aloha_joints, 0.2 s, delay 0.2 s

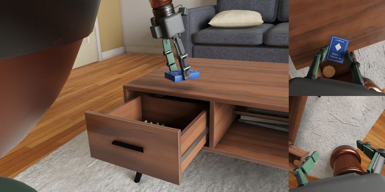R joints 65 30 -65 115 62 -100 91, 509 7 659, 0 0 -100, 0 -100 0, 138. L joints 0 51 4 87 50 -66 8, 470 669 486, 25 5 -97, 21 -98 1, 65. Torso joints 227. Camera 177 -156 713, 19 92 -33, 97 -23 -6
[0.001, 0.885, 0.068, 1.523, 0.869, -1.148, 0.139, 0.47, 1.138, 0.515, -1.131, 2.010, 1.081, -1.746, 1.594, 1.00, 0.227]

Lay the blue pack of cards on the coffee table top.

[0.294, 0.815, 0.041, 1.127, 0.691, -1.146, 0.500, 0.38, 1.138, 0.516, -1.131, 2.010, 1.081, -1.746, 1.594, 1.00, 0.227]
